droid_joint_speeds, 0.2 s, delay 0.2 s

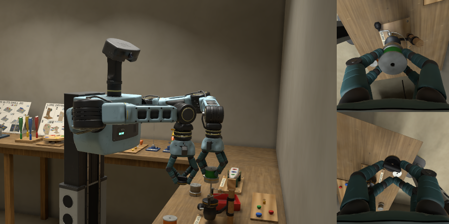R joints 108 50 -102 101 -79 89 20, 481 -210 245, 0 1 -100, -86 -51 0, 25, tips 18 -22 131, 19 20 130, -19 6 126, -19 -6 126. L joints 101 15 -99 80 -79 86 64, 502 20 221, 0 1 -100, 100 1 0, 34, tips 19 25 130, 19 -25 130, -19 -25 131, -19 25 131. Torso joints 743. Base. Camera 999 -1328 614, -45 88 -12, 89 46 3

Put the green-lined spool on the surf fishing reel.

[0.00, 0.00, 0.00, 0.00, 0.00, 0.00, 0.00, 0.91, 0.000, 0.000, 0.000, 0.000, 0.000, 0.000, 0.000, 0.000, 0.000, 0.000, 0.000, 0.000, -0.15, -0.02, -0.09, -0.02, -0.11, -0.15, 0.00, 0.83, 0.000, 0.000, 0.000, 0.000, 0.000, 0.000, 0.000, 0.000, 0.000, 0.000, 0.000, 0.000, 0.000, 0.000, 0.000, 0.00]
